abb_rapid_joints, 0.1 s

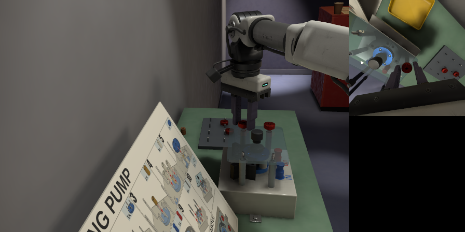R joints -56 108 82 120 70 88 -115, 637 -53 994, -1 0 -100, 76 -66 -1, 33. Torso joints 621. Base. Camera 645 715 1348, 19 -90 -40, -98 -18 -5
MoveAbsJ [-55.6,108.4,81.5,120.4,69.7,88.2,-114.9], vmax, fine, tool0;
g_MoveTo 33.5;
Set_torso [620.6];
Set_base [0.0,0.0,0.0];

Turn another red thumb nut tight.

MoveAbsJ [-55.9,110.2,82.6,120.4,68.5,86.2,-142.1], vmax, fine, tool0;
Set_base [0.2,0.1,0.0];
